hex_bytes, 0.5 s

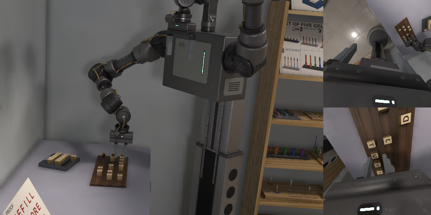R -141 741 1951, 0 100 0, -100 0 -3, 31. L 82 184 1609, 0 100 0, -63 0 77, 110. Camera 1562, 2 24 97, 100 -8 0

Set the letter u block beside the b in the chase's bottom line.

80A7BD8718007FF7EAB87800800800800800800000
